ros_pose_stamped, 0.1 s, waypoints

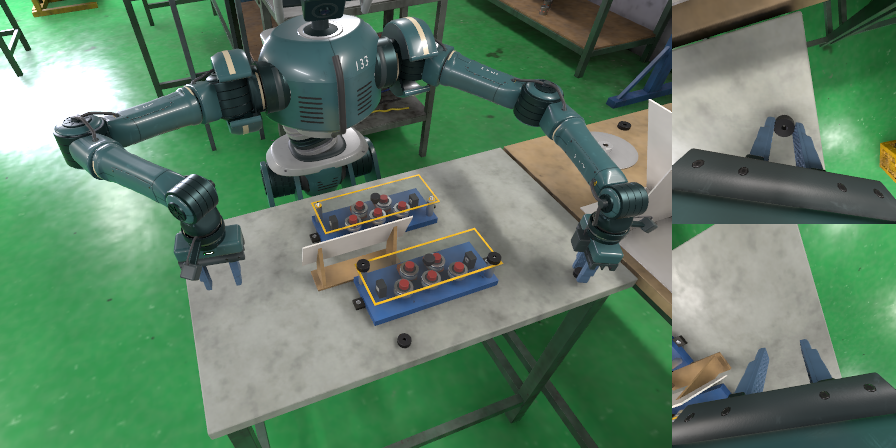R 421 -342 991, 1 1 -100, -17 -98 -1, 45. L 594 382 886, 0 1 -100, 89 -46 -1, 26. Base. Camera 972 -291 1656, -66 21 -72, 34 94 -3
right_pose: {position: {x: 0.4205, y: -0.3424, z: 0.9910}, orientation: {x: -0.996, y: 0.088, z: -0.003, w: 0.004}}
right_gripper: {position: 0.0446}
left_pose: {position: {x: 0.5938, y: 0.3822, z: 0.8862}, orientation: {x: -0.854, y: -0.520, z: -0.002, w: 0.006}}
left_gripper: {position: 0.0265}
base: {forward: 0.0000, left: 0.0000, turn_left: 0.000}

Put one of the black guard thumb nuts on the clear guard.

right_pose: {position: {x: 0.4198, y: -0.3426, z: 0.9920}, orientation: {x: -0.996, y: 0.088, z: -0.004, w: 0.004}}
left_pose: {position: {x: 0.5357, y: 0.3388, z: 0.9094}, orientation: {x: -0.800, y: -0.600, z: 0.001, w: 0.003}}
left_gripper: {position: 0.0186}
base: {forward: -0.0004, left: 0.0003, turn_left: 0.000}
